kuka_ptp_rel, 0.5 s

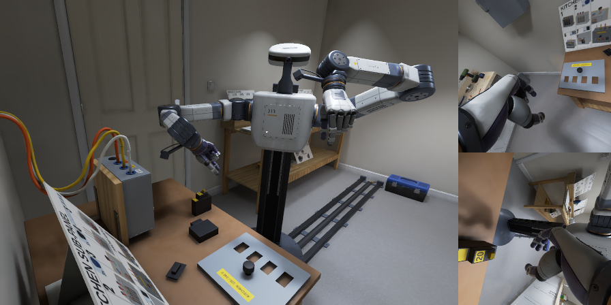R joints 84 53 -84 91 -50 108 10, 442 -216 149, -10 66 -75, -93 -32 -16, 39, tips 15 21 124, 23 74 125, 6 74 125, -10 41 65, -21 40 59. L joints 126 39 -100 107 84 -86 77, 539 141 339, 0 0 -100, -98 -17 0, 26, tips 15 -19 125, 15 -75 125, 6 -43 74, -10 -40 66, -22 -39 59. Torso joints 636. Base. Camera 1222 20 497, -92 -22 -32, -25 97 4

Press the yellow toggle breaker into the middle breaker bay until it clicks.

R: PTP_REL {A1 10.89, A2 -15.64, A3 -21.07, A4 -12.15, A5 -13.30, A6 5.78, A7 -22.76}
R: GRIP(44.3)
L: PTP_REL {A1 0.20, A2 -0.04, A3 -0.15, A4 -0.10, A5 0.15, A6 0.08, A7 -0.08}
L: GRIP(25.8)
SET_torso({t1 -0.8})
